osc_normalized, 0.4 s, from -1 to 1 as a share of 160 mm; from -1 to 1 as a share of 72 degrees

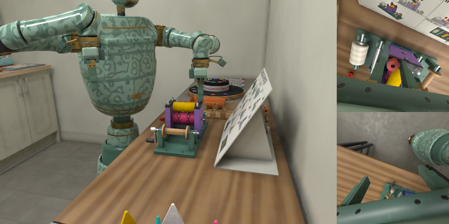R 363 -330 260, 0 0 -100, -90 43 0, 110. L 527 42 167, 0 0 -100, 63 -78 0, 33. Base. Camera 1169 -742 424, -69 65 -30, 69 72 -3

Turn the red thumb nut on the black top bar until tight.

[0.000, 0.000, 0.000, 0.000, 0.000, 0.000, -1.00, 0.000, -0.003, -0.003, -0.003, -0.002, 0.658, 0.40, 0.000, 0.000, 0.000]
